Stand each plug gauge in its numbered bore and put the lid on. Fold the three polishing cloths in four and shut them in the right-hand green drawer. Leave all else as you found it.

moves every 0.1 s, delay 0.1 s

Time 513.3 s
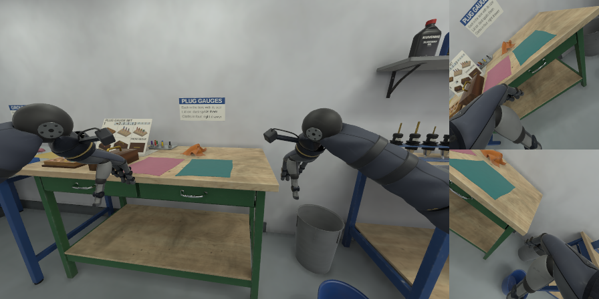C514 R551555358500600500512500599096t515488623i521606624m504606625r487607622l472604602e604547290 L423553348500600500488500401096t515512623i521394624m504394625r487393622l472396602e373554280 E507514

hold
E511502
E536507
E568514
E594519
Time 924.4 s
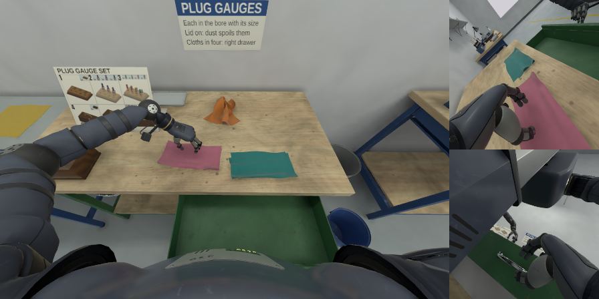C554 R534669222448540576477408533029t515525625i524568626m506569625r490540566l479539560e602614211 L460635349501600500401501512049t514485624i524421625m507421625r490460566l478461559e388575294 E500554

R505456511496495498500
R502460522496497497500i500502500
R499469533497499498500t500499500m500501500
R496477540497501498500t500499500m500501500
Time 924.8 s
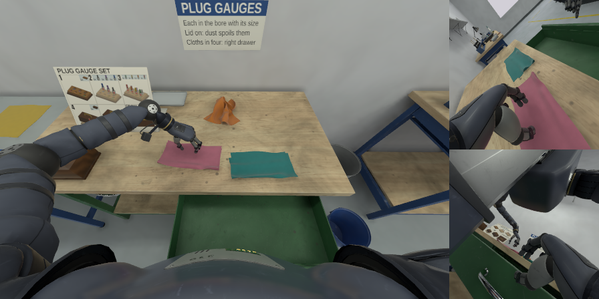C554 R535652228446547569470412537032t515524625i524570626m506570625r490540566l479539560e619601218 L460635349501600500401501512049t514485624i524421625m507421625r490460566l478461559e388575294 E500554

R495482544497503498500i500501500
R495485544498504498500t500498500i500501500m500501500
R495487545498503498500
R495488545497503498500t500499500
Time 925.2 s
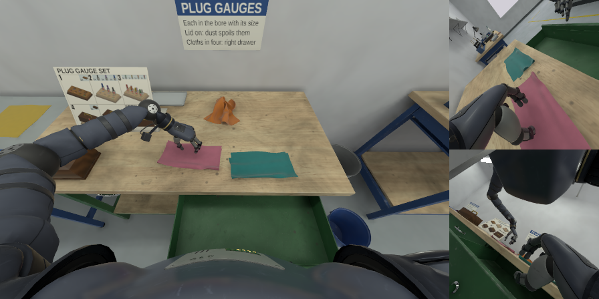C554 R533645247450552570469415542034t515522625i524571626m506571625r490540566l479539560e625594225 L460635349501600500401501512049t514485624i524421625m507421625r490460566l478461559e388575294 E500554

R495489546497502498500
R496491547496501498500t500499500i500501500m500501500
R496493547495500497500
R496494547496500497500
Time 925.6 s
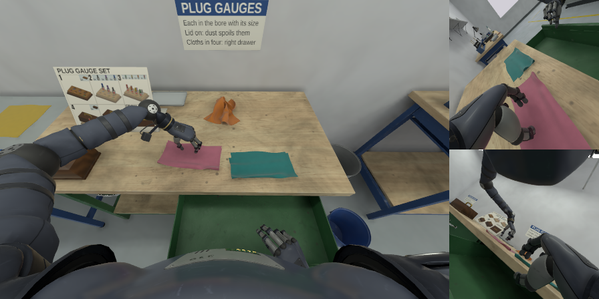C554 R532641267453557567467418547036t515521625i524572626m506572626r490540566l479539560e628590230 L460635349501600500401501512049t514485624i524421625m507421625r490460566l478461559e388575294 E500554

R497495547496500497500
R498495546495500497500i500501500m500501500
R499495544494501496500
R500495541492501494500t500499500
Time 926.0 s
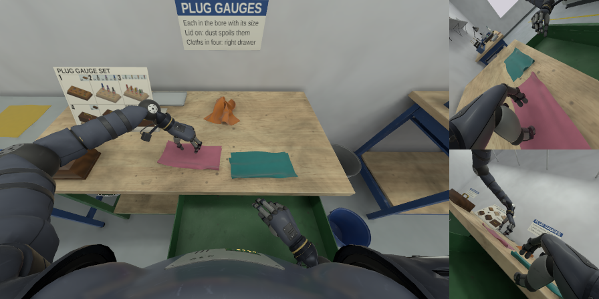C554 R530639287456564563463423553037t515521625i524573626m506573626r490540566l479539560e630587237 L460635349501600500401501512049t514485624i524421625m507421625r490460566l478461559e388575294 E500554

R501495537489501492500
R501494532487502491500
R500494529487502491500
R501494529486501491500i500501500m500501500
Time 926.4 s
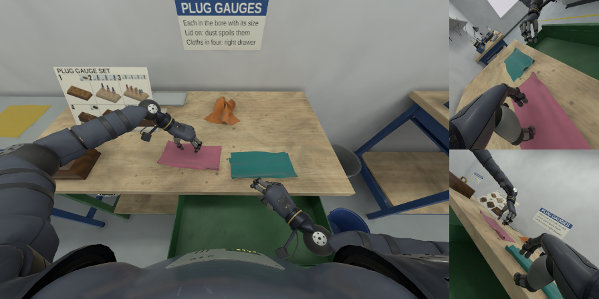C554 R531637302466578552457438565038t515520625i524573626m506574626r490540566l479539560e631585242 L460635349501600500401501512049t514485624i524421625m507421625r490460566l478461559e388575294 E500554

R501495530486501491500
R501495530486501491500t500499500
R502496529485502491500
R503496528485502491500i500501500m500501500
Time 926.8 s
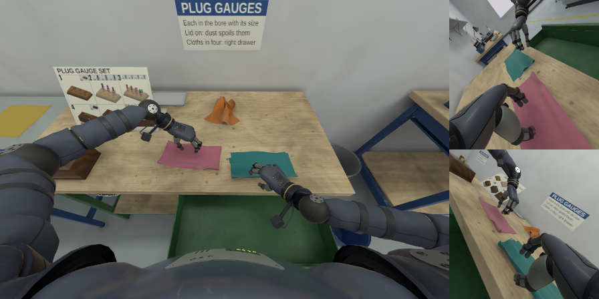C554 R532635314477591535451458576040t514520625i524574626m506574626r490540566l479539560e630583253 L460635349501600500401501512049t514485624i524421625m507421625r490460566l478461559e388575294 E500554

R503497527485501490500e492490538
R504497525486500490500t501499500
R504498519490495493500
R503499512494490495500t500498500i500501500m500501500
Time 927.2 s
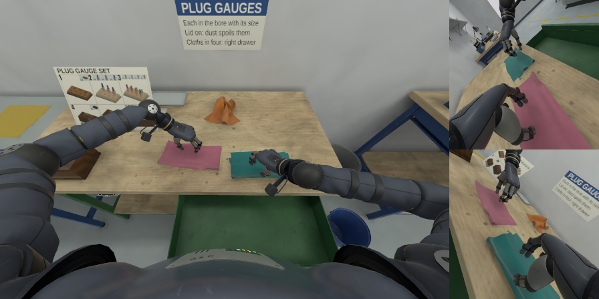C554 R534634324491598516447481582041t515519625i524575626m506575626r490540566l479539560e627580268 L460635348501600500401501512049t514485624i524421625m507421625r490460566l478461559e388575294 E500554

R504499508497486497500t500499500
R504500507498484498500t500499500
R504500507499484498500t500499500
R504500507499483498500i500501500m500501500
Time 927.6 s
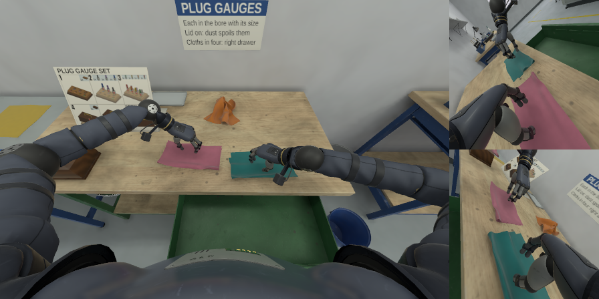C554 R535634328493599510430488570043t515518625i524576626m506576626r490540566l479539560e627574272 L460635349501600500401501512049t514485624i524421625m507421625r490460566l478461559e388575294 E500554

R504500507499483498500t500499500
R504501506499483498500t500499500i500501500
R504501505498483498500 L500503500
R505501505498484498500t500499500i500501500m500501500 L500506500
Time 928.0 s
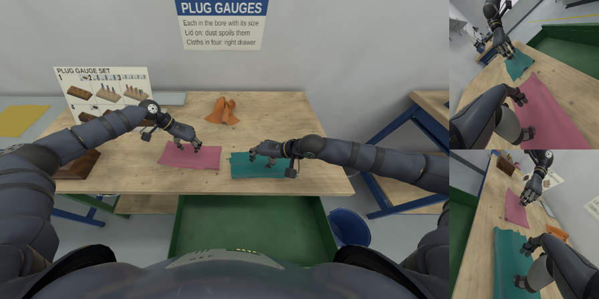C554 R537635331494600507414491551045t515517625i524577626m506577626r490540566l479539560e627568276 L460635349501600500401501512049t514485624i524421625m507421625r490460566l478461559e388575294 E500554

R505501505499484498500t500499500 L500510500
R504501505499483498500t500499500i500501500e495496510 L500513500
R504501505499483498500t500499500e494497511 L500513500
R504500505499483498500t500499500i500501500m500501500 L500511500e501501500
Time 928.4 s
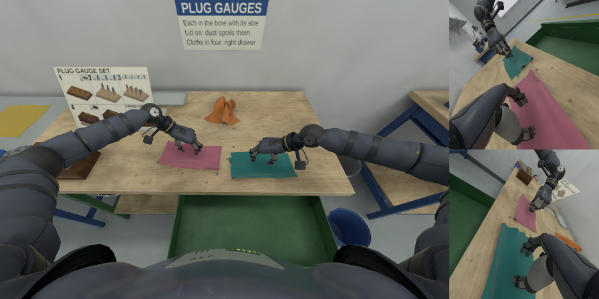C554 R539635333496600503404495529047t515516625i524578626m507578626r490540566l479539560e625566280 L460640349501600499401501512049t514485624i524421625m507421625r490460566l478461559e389576294 E500554

R504500505499484498500t500499500 L500508500
R504501505499485498500t500499500i500501500 L500505500
R504502503499487498500 L500504499
R503500503499490499500 L500504500
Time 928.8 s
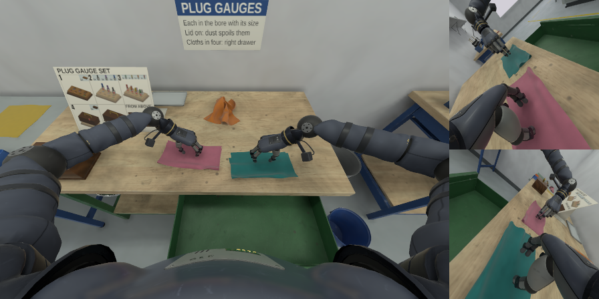C554 R541635335498600501400498506048t515515625i524579626m507579626r490540566l479539560e622566284 L460643349501600499401501512049t514485624i524421625m507421625r490460566l478461559e390577294 E500554

R501500502499493499500 L500504500
R501500501500496499500 L500503500
hold
R501500500500499500500
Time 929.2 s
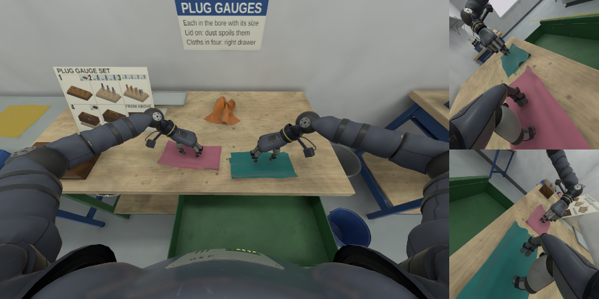C554 R542635336499600500400499497049t515515625i524579626m507579626r490540566l479539560e620567286 L460644349501600500401501512049t515485624i524421625m507421625r490460566l478461559e390578294 E500554

R500500500 Lm499500500
hold
hold
L500501499
Lt501499501
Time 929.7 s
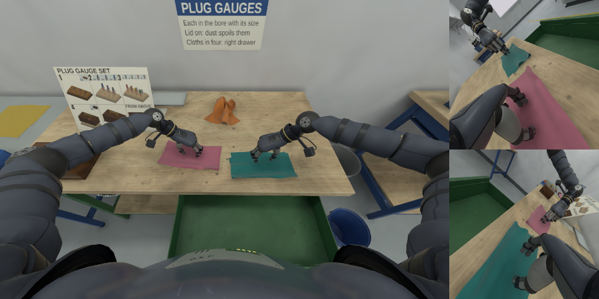C554 R542635336499600500400499496049t515515625i524579626m507579626r490540566l479539560e620567286 L460644349501600500401501512049t515485624i524421625m506421625r490460566l478461559e390578294 E500554

L500502500t501495500i500503500m500503500r500500499
Lt501490499i499505499m500505499r500500497l501500498
Lt501489499
Lt501489499i500505500m500505499r500500497l501499497
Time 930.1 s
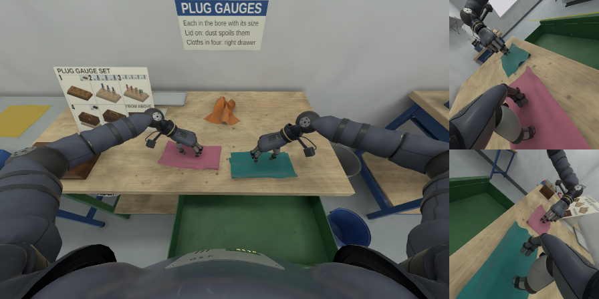C554 R542635336499600500400499496049t515515625i524579626m507579626r490540566l479539560e620567287 L460645349501600500401501512044t515482624i524424625m506423625r490460565l478461559e390578294 E500554

Lt501492499i500505500m500504499r500500497
Lt501493499i500505500m500505500l500500498
Li500505499m500504500r500500497l500500498
Lt500496500m500503500r500500497l500500498
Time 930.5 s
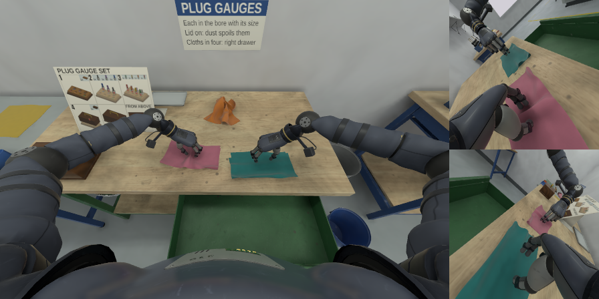C554 R542635336499600500400499496049t515515625i524579626m507579626r490540566l479539560e620567286 L460645349501600500401501512028t516472623i523428625m506429624r491460562l479460556e390578294 E500554

Li500504500m500503500l500499498
Lt500497500r500499498l500499498
Lt500496499i500504500m500503500r499499498l500499498
Lt500495499i500505500m500504500l500499498
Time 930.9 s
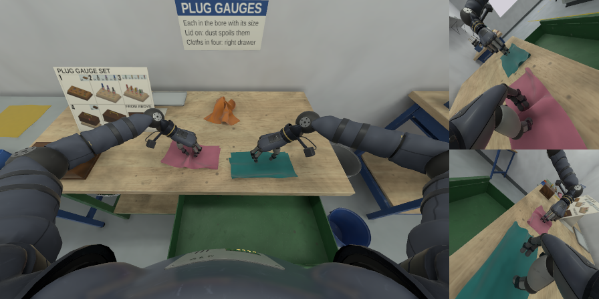C554 R542635336499600500400499496049t515515625i524579626m507579626r490540566l479539560e620567286 L460645349501600500401501512021t516469623i523432625m506433624r491460559l479459553e390578294 E500554

Lt500494499i500505499m500504499r499499498
Lt500496499
Lt500499500i500502500m500502500r500498499
Lt499503501i500500501m500500501
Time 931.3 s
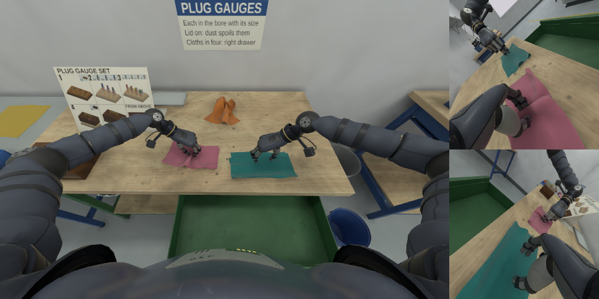C554 R542635336499600500400499496049t515515625i524579626m507579626r490540566l479539560e620567286 L460645349501600499401501512011t516463622i523437624m506437623r490459556l478458551e390578294 E500554

Lt499504502r500499501l501501501
Lr500501503l501501502
Lt500503501r500501504l501501503
Lr500501504l500501503
Lr500500502
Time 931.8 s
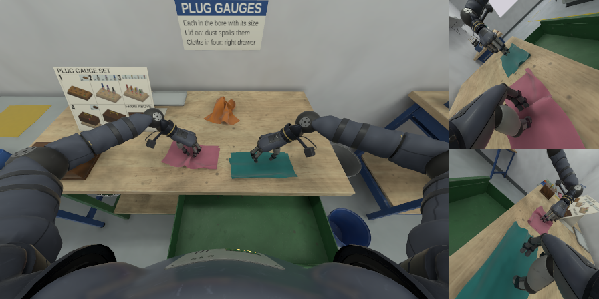C554 R542635336499600500400499496049t515515625i524579626m507579626r490540566l479539560e620567286 L460645349501600500401501512014t515466623i523437625m506437624r490459559l479459554e390578294 E500554

Lr500500502l500500502
Lt500503501i500498501m500498501r500501505l500501505
Lt500498500i500501500m501500500l501501504
Lt500494498i500503499m500503499r500500501l501500500
Lt500493498r500500497
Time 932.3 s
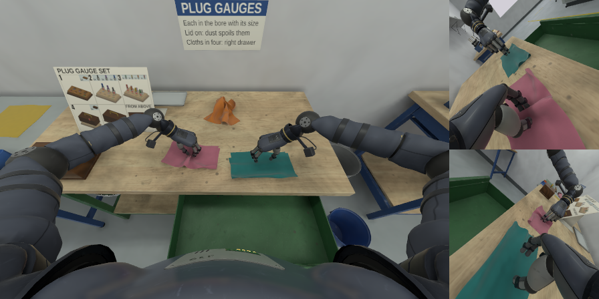C554 R542635336499600500400499496049t515515625i524579626m507579626r490540566l479539560e620567287 L460645349501600500401501512015t515467624i523437625m506436625r490460565l479461559e390578294 E500554

Lt501492498i500504499m500504499
Lt501489496i499506498m500505498r500500497l500500498
Lt502485494i499508497m500507497r500500497l500500498
Lt502480491i498510496m499510496l500500498
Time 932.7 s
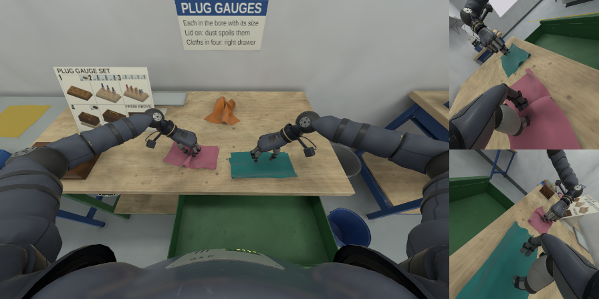C554 R542635336499600500400499496049t515515625i524579626m507579626r490540566l479539560e620567286 L460645349501600500401501512006t516461622i523440624m506439624r490459562l479460556e390578294 E500554

Li498510497r500500497l500499498
Lt502481492l500499498
Li499511497m500509497r500499497l500499498
Lt502480491m500509496l500499498
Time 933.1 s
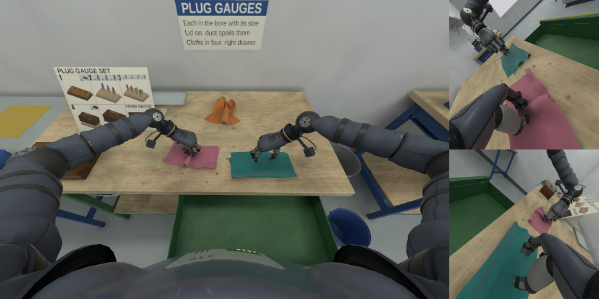C554 R542635336499600500400499496049t515515625i524579626m507579626r490540566l479539560e620567287 L460645349501600499401501512001t516458621i522442624m505442623r490459559l479459554e390578294 E500554

Li499512496m500510496l500499498
Lt502479491m499510496r500499499
Lt502479490
Lt502478490i498512495m499511495r499499499
Lm500511495r499499499
L500501500
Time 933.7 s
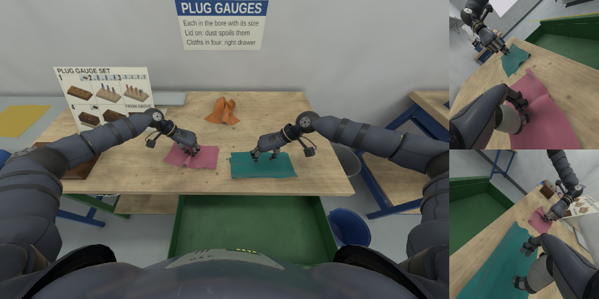C554 R542635336499600500400499496049t515515625i524579626m507579626r490540566l479539560e620567286 L460644349501600500401501512000t517458622i524442624m505443624r490458556l478458551e390578294 E500554

L500498500i497513496
L500495499i497513495
L500490500t502477489
L500487500i498514495m499510495
L500485500
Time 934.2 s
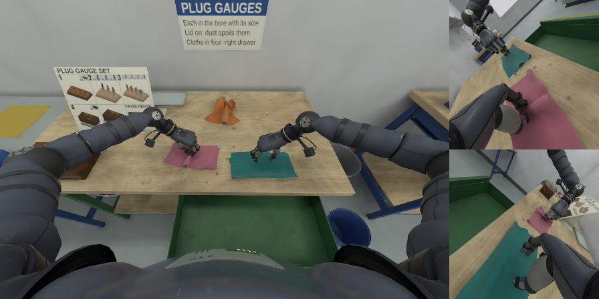C554 R542635336499600500400499496049t515515625i524579626m507579626r490540566l479539560e620567286 L460642348501600499401501512000t517458622i523443625m506445624r490457556l478458551e390577294 E500554

L500486500
L501486500t502476489
L501487499i498514494m501511495
L500488500
